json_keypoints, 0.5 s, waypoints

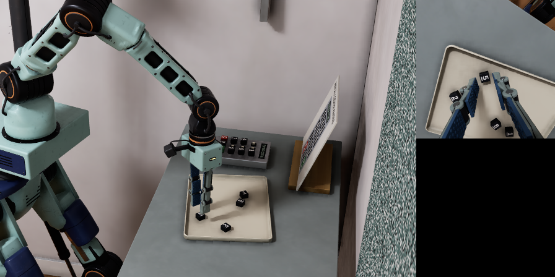R 490 72 55, 0 0 -100, -86 51 0, 30. Base. Camera 1106 -1253 1067, -36 79 -49, 90 43 3
{"arm": {"points": [489.8, 71.7, 175.4, 511.7, 59.2, 55.4, 468.7, 84.7, 55.3]}, "base": [0.0, 0.0, 0.000]}

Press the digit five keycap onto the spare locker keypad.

{"arm": {"points": [490.3, 72.2, 170.7, 512.3, 59.2, 50.8, 469.3, 84.7, 50.6]}, "base": [-0.2, -0.2, 0.000]}
